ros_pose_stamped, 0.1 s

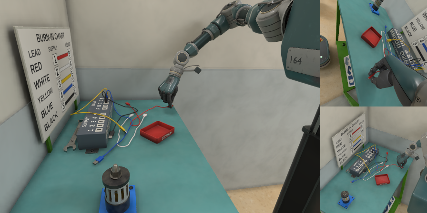R 318 -420 865, -7 -12 -99, 73 67 -13, 0, tips 10 41 123, 23 51 125, 6 45 63, -10 43 56, -22 41 51. Base. Camera 516 367 1194, -17 -91 -39, -98 17 4
pose: {position: {x: 0.3182, y: -0.4200, z: 0.8646}, orientation: {x: -0.401, y: -0.914, z: 0.070, w: 0.005}}
gripper: {position: 0.0000}
thumb: {thumb_x: 0.0099, thumb_y: 0.0408, thumb_z: 0.1229}
index: {index_x: 0.0231, index_y: 0.0508, index_z: 0.1251}
middle: {middle_x: 0.0065, middle_y: 0.0451, middle_z: 0.0626}
ring: {ring_x: -0.0097, ring_y: 0.0430, ring_z: 0.0559}
little: {little_x: -0.0217, little_y: 0.0413, little_z: 0.0510}
base: {forward: 0.0000, left: 0.0000, turn_left: 0.000}

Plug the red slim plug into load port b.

pose: {position: {x: 0.2737, y: -0.4103, z: 0.8541}, orientation: {x: -0.400, y: -0.914, z: 0.069, w: 0.007}}
thumb: {thumb_x: 0.0165, thumb_y: 0.0558, thumb_z: 0.1174}
index: {index_x: 0.0200, index_y: 0.0364, index_z: 0.1182}
middle: {middle_x: 0.0065, middle_y: 0.0450, middle_z: 0.0634}
ring: {ring_x: -0.0098, ring_y: 0.0432, ring_z: 0.0557}
little: {little_x: -0.0211, little_y: 0.0409, little_z: 0.0514}
